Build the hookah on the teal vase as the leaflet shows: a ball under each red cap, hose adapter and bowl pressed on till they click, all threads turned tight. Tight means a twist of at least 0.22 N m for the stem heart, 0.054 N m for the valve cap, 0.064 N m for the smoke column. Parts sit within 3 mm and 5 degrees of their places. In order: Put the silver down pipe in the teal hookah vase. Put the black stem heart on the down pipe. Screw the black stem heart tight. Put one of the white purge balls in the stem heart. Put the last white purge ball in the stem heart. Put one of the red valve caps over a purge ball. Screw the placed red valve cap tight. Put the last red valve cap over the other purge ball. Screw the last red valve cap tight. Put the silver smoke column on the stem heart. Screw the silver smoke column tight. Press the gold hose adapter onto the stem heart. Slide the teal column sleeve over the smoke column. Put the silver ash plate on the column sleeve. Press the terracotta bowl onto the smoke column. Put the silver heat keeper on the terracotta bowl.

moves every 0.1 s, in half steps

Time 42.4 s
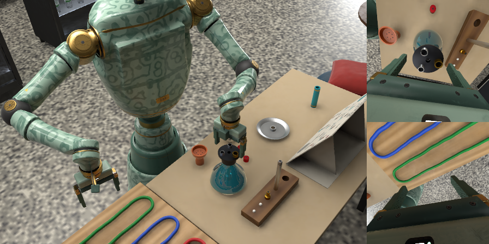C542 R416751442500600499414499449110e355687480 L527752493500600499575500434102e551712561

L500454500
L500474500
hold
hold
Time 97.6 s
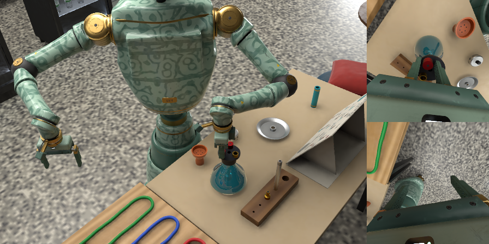C542 R375751479499600499400499499110e342687543 L520755490500600500505500600034e581709530

L500498500498396498500
L500500502500396500500e502492496
L500500500500394500500
L500498500500394500500
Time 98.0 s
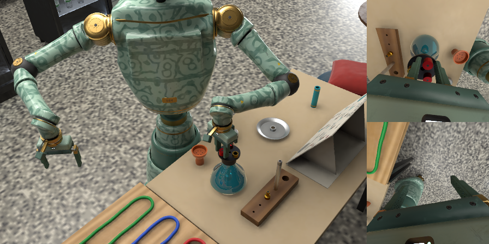C542 R375751479499600499400499499110e342687543 L520755490500600500433500575034e582707529

L500498500500396500500e504492496
L500498502500396500500
L500500502500396500500
L500498500498394500500
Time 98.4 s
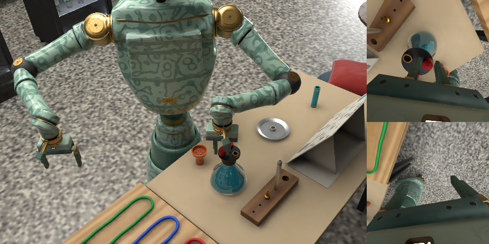C542 R375751479499600499400499499110e342687543 L520755490500600500400500507034e583705528

L502498500498394498500e502494498
L502498502500396498500
L500500502500404500500
L500500500498440500500
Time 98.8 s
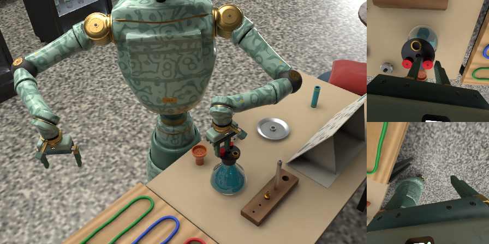C542 R375751479499600499400499499110e342687543 L520755490500600500423500436034e583703527

L500498500500476500500
hold
hold
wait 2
L498500502
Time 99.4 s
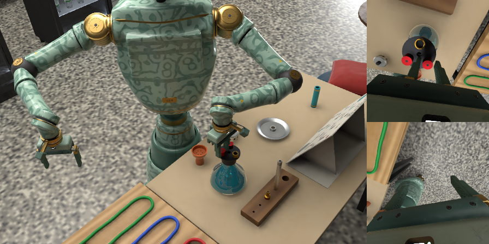C542 R375751479499600499400499499110e342687543 L520755490500600500430500428034e583702526

hold
hold
hold
L500500502500500500485
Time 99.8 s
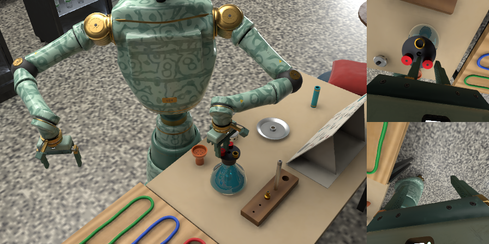C542 R375751479499600499400499499110e342687543 L520755490500600500430500428034e583702526

hold
hold
L500500500
L500500500500524500500
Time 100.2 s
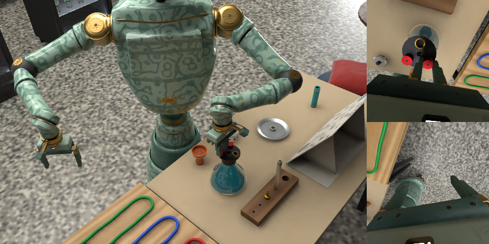C542 R375751479499600499400499499110e342687543 L520755490500600500429500430024e583702526

L500500500500566502500
L500500500500594502500e496514506
L500502500500602500500
L500502500500604500500
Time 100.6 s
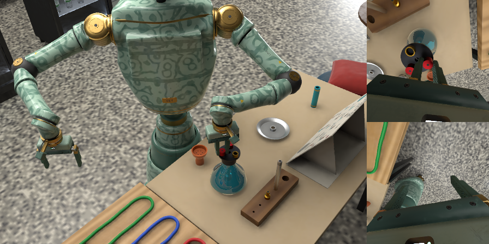C542 R375751479499600499400499499110e342687543 L520755491500600500400500490024e583704527

L500502500500604500500
L498502500502604500500e494514506
L498502500502604500500
L498502500502604502500
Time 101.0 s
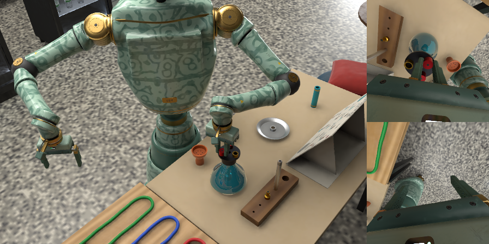C542 R375751479499600499400499499110e342687543 L520755490501600500416501555024e582706528

L498502500500604502500
L498502500500604502500e494514506
L498502500502604500500
L498502500502604500500
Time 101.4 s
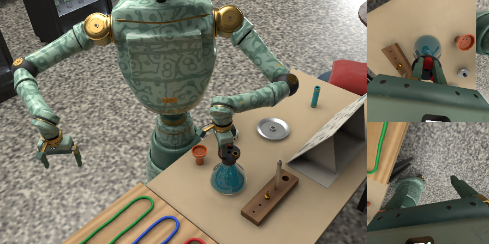C542 R375751479499600499400499499110e342687543 L521755490500600500489500599024e582708529

L498502500500604502500e492514508
L498502502500604502500
L498502502500604500500
L498502502502604500500e492516506
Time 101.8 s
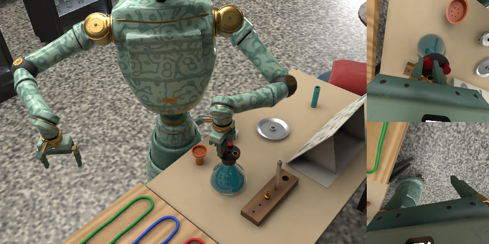C542 R375751479499600499400499499110e342687543 L521755490500600499561500579024e581710530

L498502502502606502500
L498502502502604502500
L498502502500606500500e490514506
L498502502500604500500
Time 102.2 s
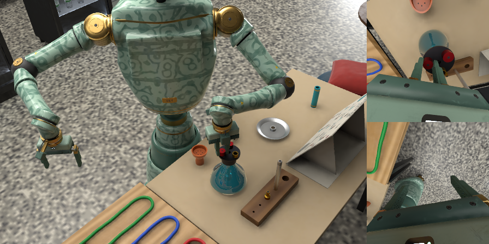C542 R375751479499600499400499499110e342687543 L521755490500600499599500513024e579713532

L498502502502606500500
L498502502502604500500e488516508
L498502502502604502500
L498502502502604502500
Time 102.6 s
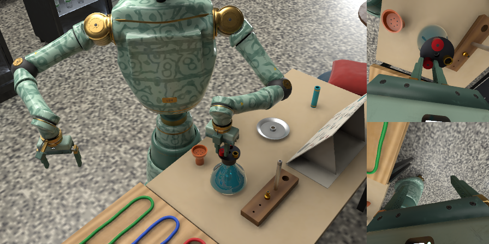C542 R375751479499600499400499499110e342687543 L520755490500600500580500440024e577716533

L498502502502604500500e488518508
L498502502502606500500
L498502500502606502500
L498502500500580502500
